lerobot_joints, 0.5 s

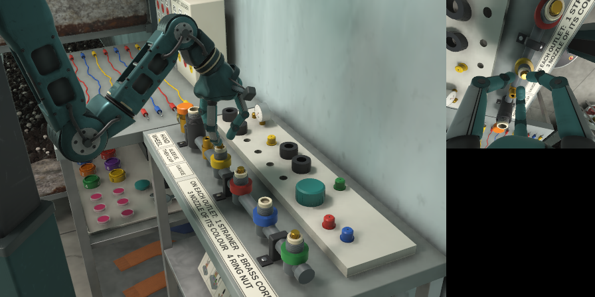R joints 38 4 126 -13 -92 -164, 338 -235 973, 0 0 -100, -52 86 0, 23, tips 0 -20 152, 18 10 152, -17 10 152. Torso joints 766. Base. Camera -560 -566 1468, 82 30 -48, 32 -95 -5
{"j1.pos": 38.1, "j2.pos": 4.0, "j3.pos": 126.0, "j4.pos": -13.2, "j5.pos": -91.8, "j6.pos": -164.2, "grip.pos": 16, "thumb_x.pos": 0.0, "thumb_y.pos": -19.9, "thumb_z.pos": 152.2, "index_x.pos": 17.6, "index_y.pos": 10.2, "index_z.pos": 152.4, "middle_x.pos": -16.9, "middle_y.pos": 9.8, "middle_z.pos": 152.4, "t1.pos": 765.7, "forward.pos": 0.0, "left.pos": 0.0, "turn_left.pos": 0.0}

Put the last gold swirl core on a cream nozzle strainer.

{"j1.pos": 26.6, "j2.pos": 20.2, "j3.pos": 106.8, "j4.pos": -23.4, "j5.pos": -93.3, "j6.pos": -150.5, "grip.pos": 16, "thumb_x.pos": 0.0, "thumb_y.pos": -19.3, "thumb_z.pos": 152.3, "index_x.pos": 17.7, "index_y.pos": 10.0, "index_z.pos": 151.7, "middle_x.pos": -17.8, "middle_y.pos": 10.4, "middle_z.pos": 153.1, "t1.pos": 765.7, "forward.pos": -0.2, "left.pos": 0.0, "turn_left.pos": 0.0}
